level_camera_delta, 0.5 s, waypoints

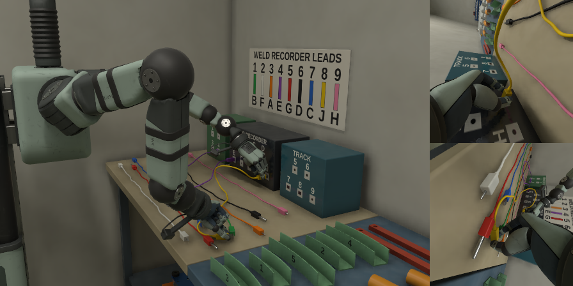R 26 450 895, 65 76 2, -3 0 100, 4, tips 13 28 104, 13 50 105, 5 38 54, -8 36 48. L 150 419 1248, 43 89 16, -49 8 87, 2, tips 14 -29 104, 15 -50 106, 5 -38 53, -9 -36 47. Base. Camera 466, 0 24 97, 100 0 0

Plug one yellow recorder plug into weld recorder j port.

R500500501500500500501t500499500i500501500m501499500r500500500 L500500501500500500498t503486495i501515494m500500500r500500500 B500500500
